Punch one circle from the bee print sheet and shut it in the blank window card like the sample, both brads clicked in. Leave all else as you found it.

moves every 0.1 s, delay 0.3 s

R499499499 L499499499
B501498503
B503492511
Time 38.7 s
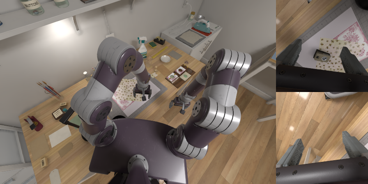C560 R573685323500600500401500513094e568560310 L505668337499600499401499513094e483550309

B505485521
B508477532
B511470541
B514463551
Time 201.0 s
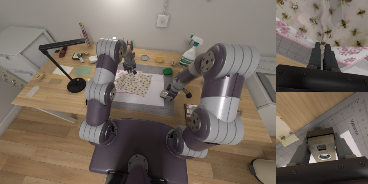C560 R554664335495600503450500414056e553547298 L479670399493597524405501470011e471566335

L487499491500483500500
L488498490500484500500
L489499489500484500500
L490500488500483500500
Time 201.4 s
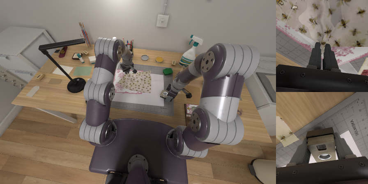C560 R554664335495600503450500414056e553547298 L473670397487597520418501443011e469566335

L491499487500483500500
L491499486500483500500
L492499485499484500500
L493499484499484500500
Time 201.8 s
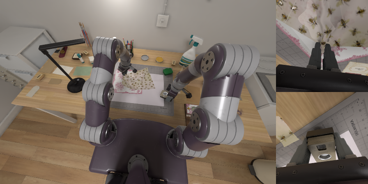C560 R554664335495600503450500414056e553547298 L468670392482597517435501424011e468564334

L494499483500483500500
L495500484500484500540
L497500490500491500500
hold
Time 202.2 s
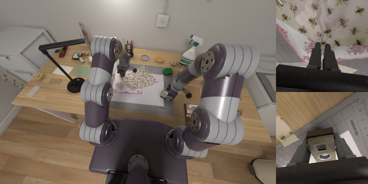C560 R554664335495600503450500414056e553547298 L464670386479597511456501410011e467562333

hold
hold
hold
L500498499
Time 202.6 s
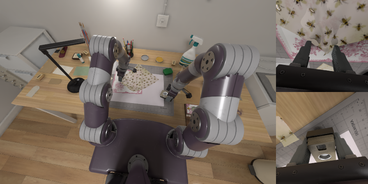C560 R554664335495600503450500414056e553547298 L463670382477597508470501405051e467561332

L500488498
L500478498
L500473499
L500475499
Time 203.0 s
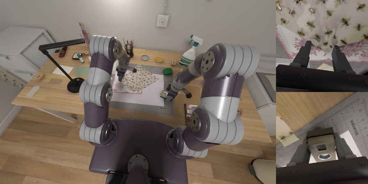C560 R554664335495600503450500414056e553547298 L463670382477597508470501405051e467561332

L500484499
hold
hold
hold
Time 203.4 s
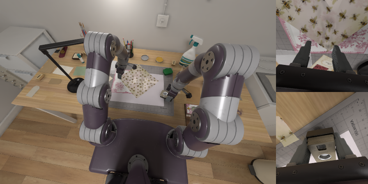C560 R554664335495600503450500414056e553547298 L463660382477597508469501405051e466555327

L500499499500499500500
hold
hold
hold
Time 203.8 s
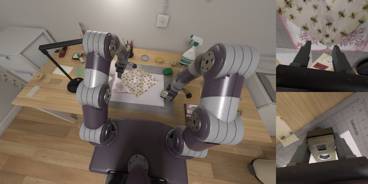C560 R554664335495600503450500414056e553547298 L463659381477597508470501405051e466555327

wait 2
L498506497500494500500
L497512495500488500500
L498513495500485500500
L498513495500486500500
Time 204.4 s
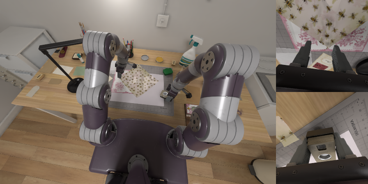C560 R554664335495600503450500414056e553547298 L463659381477597507472501404051e466555327

L499514496500492500500
L499513497
L500511498
L500509499
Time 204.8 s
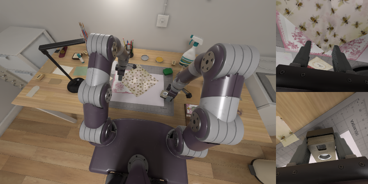C560 R554664335495600503450500414056e553547298 L462665379476597502491500400051e467559330

L500505500
hold
hold
L500499499500500500473
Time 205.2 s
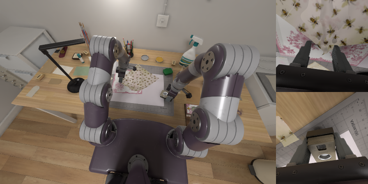C560 R554664335495600503450500414056e553547298 L462670379476597502492500400051e467562332

hold
hold
hold
hold
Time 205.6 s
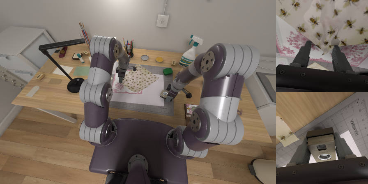C560 R554664335495600503450500414056e553547298 L462670379476597502492500400051e467562333

hold
hold
hold
hold
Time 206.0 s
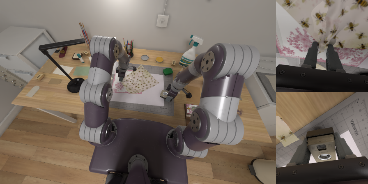C560 R554664335495600503450500414056e553547298 L462670379476597502492500400024e467562333

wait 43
L499498499500503500500
L500498500500506500500
L500498500500507500500
L500499500500508500500
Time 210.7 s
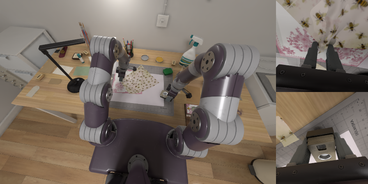C560 R554664335495600503450500414056e553547298 L462670379476597502491500400024e467562332

L500499500500508500500
L500499500501507500500
L500499500501507500500
L500499499500508500500
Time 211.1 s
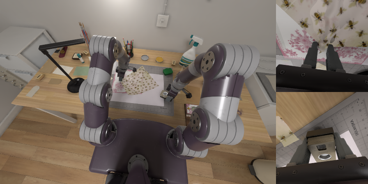C560 R554664335495600503450500414056e553547298 L462670380476597505480500402024e467561332

L500499500500508500500
L500499500500507500500
L500499500500507500500
L500499500500507500500
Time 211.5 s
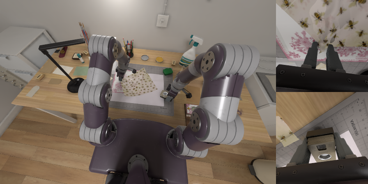C560 R554664335495600503450500414056e553547298 L462670380477597508470500405024e467561331

L500499499500504500500
hold
hold
hold
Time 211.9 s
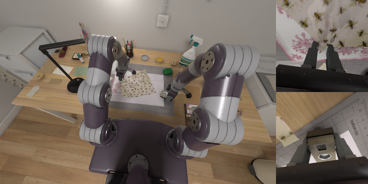C560 R554664335495600503450500414056e553547298 L463670380478597510459500409024e467560331

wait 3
L499499500500500500512
hold
L500499499
hold
L500499499500500500510
hold
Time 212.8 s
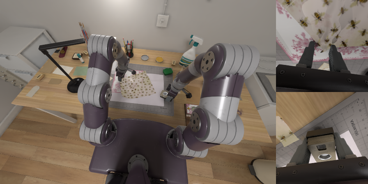C560 R554664335495600503450500414056e553547298 L462670380478597510459500409036e467560331

L500500499500500500506
hold
hold
hold
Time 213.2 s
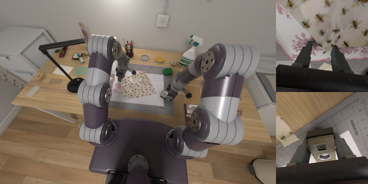C560 R554664335495600503450500414056e553547298 L462670380478597510459500409046e467560331

hold
hold
hold
hold
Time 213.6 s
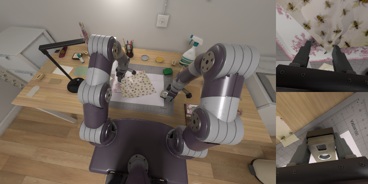C560 R554664335495600503450500414056e553547298 L463670380478597510459500409052e467560331

L499495499
L499492499
L500491499
L500491500
L500487500
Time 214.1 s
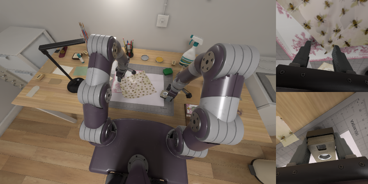C560 R554664335495600503450500414056e553547298 L462669380478597510459500409052e467560330

L500483499
L500480498
L500480499
L500480499
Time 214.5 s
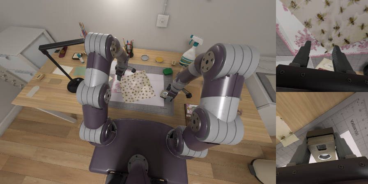C560 R554664335495600503450500414056e553547298 L462664380478597510459500409052e466557328

L500481499
L500488499
hold
hold
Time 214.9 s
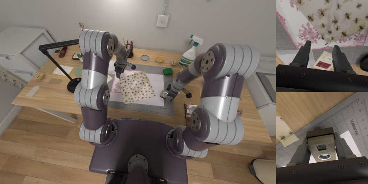C560 R554664335495600503450500414056e553547298 L463656380478597510459500409052e465553324

hold
hold
hold
R497499495 L507499495500514499540
R494499490500502501500 L515499491499527498540
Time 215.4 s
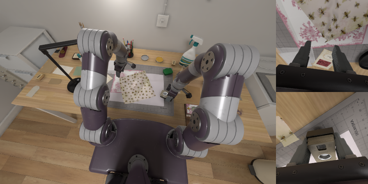C560 R554664335495600503450500414056e553547298 L463654380478597510459500409052e465551323

R494498487 L519498490499530498540
R494498488500502500500 L519498489499531499500
R493499488500502500500 L519499489498531499500
R493499489500502500500 L519500489497531499500
